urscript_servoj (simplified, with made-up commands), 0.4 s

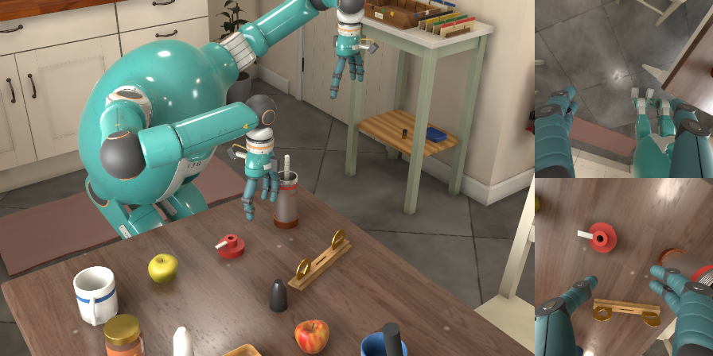R joints 116 79 -68 116 104 -95 -29, 463 -212 120, -1 -1 -100, -8 100 -1, 73, tips 0 -46 146, 12 44 147, -12 45 147. L joints 153 90 -95 111 -61 99 -37, 439 271 240, 0 0 -100, 0 -100 0, 126, tips 0 75 145, 12 -74 147, -12 -74 147. Torso joints 335. Base. Camera 1125 -1238 922, -45 73 -51, 85 53 0
right: servoj([2.0199, 1.3758, -1.1858, 2.0256, 1.8103, -1.6529, -0.5120])
right: rq_move(107)
right: set_thumb([0.000, -0.046, 0.146])
right: set_index([0.012, 0.044, 0.147])
right: set_middle([-0.012, 0.045, 0.147])
left: servoj([2.6625, 1.5766, -1.6564, 1.9426, -1.0626, 1.7353, -0.6506])
left: rq_move(0)
left: set_thumb([0.000, 0.075, 0.145])
left: set_index([0.012, -0.074, 0.147])
left: set_middle([-0.012, -0.074, 0.147])
set_torso([0.335])
set_base([0.000, 0.000, 0.0000])

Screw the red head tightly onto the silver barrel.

right: servoj([1.9188, 1.4895, -1.1524, 2.1364, 1.7838, -1.6063, -1.4485])
right: rq_move(106)
right: set_index([0.012, 0.045, 0.147])
left: servoj([2.6597, 1.5759, -1.6580, 1.9438, -1.0641, 1.7324, -0.6507])
set_torso([0.336])
set_base([0.000, 0.000, -0.0004])
